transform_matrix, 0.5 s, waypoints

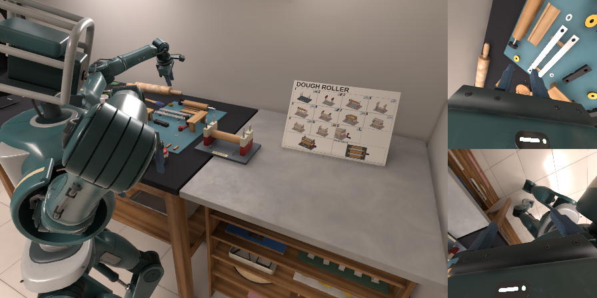R 200 -121 1133, 0 0 -100, -84 -54 0, 110. L 430 729 1094, 20 37 -91, -43 -80 -42, 35. Base. Camera 198 -726 1573, 29 80 -52, 94 -34 0
right matrix: 0.537 -0.844 -0.002 0.200 -0.844 -0.536 -0.005 -0.121 0.003 0.005 -1.000 1.133; gripper: 0.110
left matrix: 0.878 -0.434 0.203 0.430 -0.479 -0.797 0.369 0.729 0.001 -0.421 -0.907 1.094; gripper: 0.035
base: 0.000 0.000 0.000

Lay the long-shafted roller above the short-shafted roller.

right matrix: 0.536 -0.844 -0.003 0.199 -0.844 -0.536 -0.005 -0.120 0.003 0.005 -1.000 1.133
left matrix: 0.878 -0.434 0.203 0.430 -0.479 -0.797 0.369 0.730 0.002 -0.421 -0.907 1.093
base: -0.021 0.035 -0.061
